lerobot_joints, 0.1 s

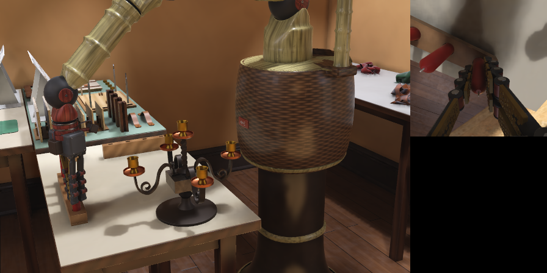R joints -7 62 23 49 0 46 -18, 782 95 837, 0 0 -100, -42 91 0, 18. Torso joints 365. Base. Camera 958 1289 1378, -41 -86 -32, -90 44 -3
{"j1.pos": -7.1, "j2.pos": 62.0, "j3.pos": 23.3, "j4.pos": 48.6, "j5.pos": 0.0, "j6.pos": 45.7, "j7.pos": -17.8, "grip.pos": 14, "t1.pos": 364.8, "forward.pos": 0.0, "left.pos": 0.0, "turn_left.pos": 0.0}

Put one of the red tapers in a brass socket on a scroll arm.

{"j1.pos": -7.1, "j2.pos": 58.8, "j3.pos": 23.5, "j4.pos": 50.6, "j5.pos": 0.0, "j6.pos": 46.7, "j7.pos": -17.7, "grip.pos": 0, "t1.pos": 364.9, "forward.pos": 0.0, "left.pos": 0.0, "turn_left.pos": 0.0}
